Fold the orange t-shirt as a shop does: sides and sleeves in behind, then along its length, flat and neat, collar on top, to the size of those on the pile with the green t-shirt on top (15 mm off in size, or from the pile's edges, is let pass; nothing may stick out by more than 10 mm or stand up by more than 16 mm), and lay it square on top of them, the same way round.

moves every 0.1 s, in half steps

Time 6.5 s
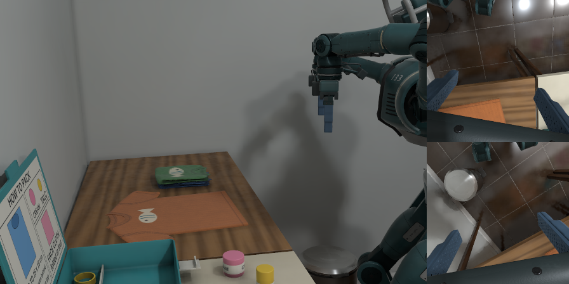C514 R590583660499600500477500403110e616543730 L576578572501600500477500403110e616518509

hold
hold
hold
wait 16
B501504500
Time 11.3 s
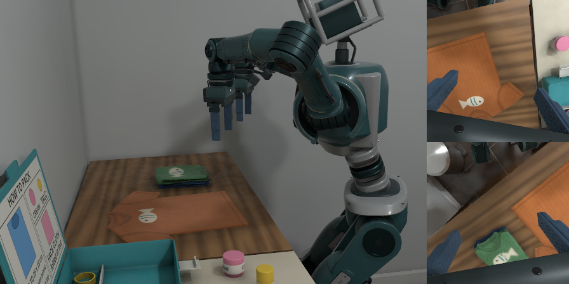C514 R523583648499600500471500404110e553543715 L504578561501600500471500404110e540518495

hold
hold
L501500503503496499500
L504500506508492496500
L507498511515486493500e509510488
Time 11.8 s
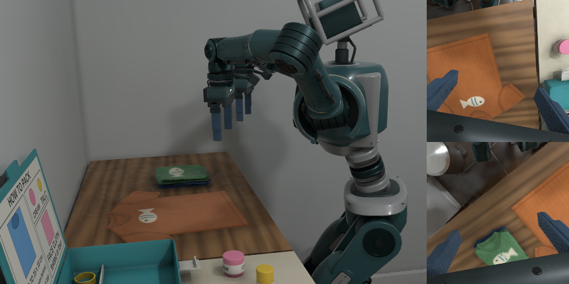C514 R523583648499600500471500404110e553543715 L504578561502600504475504403110e540519494

L507498515521478489500e512512485
L508496520527472484500e513516481
L509490527532466482500e513522477
L508484531538460478500e516528474
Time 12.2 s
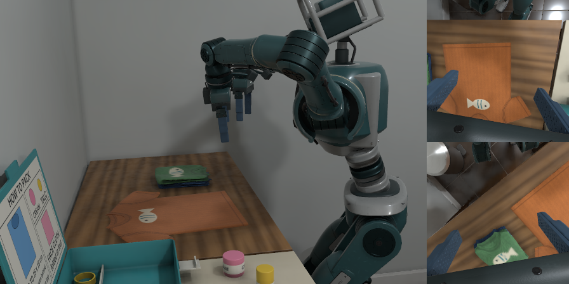C514 R523583648499600500471500404110e553543715 L506576567510596527499527404110e543522490

L506476536543456471500e517534472
L500466540549452465500e515540471
L492454544553448460500e516544470
L485442541558444453500e513552471
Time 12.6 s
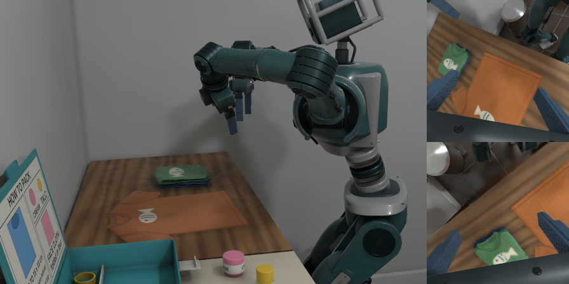C514 R523583648499600500471500404110e553543715 L505568575516574565544554428110e546530485

L473430537561444444500e510558472
L462422528565446434500e505566474
L448414519568448425500e502570477
L433412507571450418500e495574483
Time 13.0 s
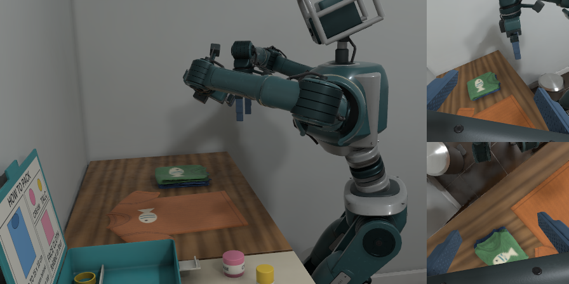C514 R523583648499600500471500404110e553543716 L496550581509526596590540481110e548544479

L419418494573458408500e486576491
L404428482574466399500e481580495
L395446474575474391500
L386468475573482384500e467576509
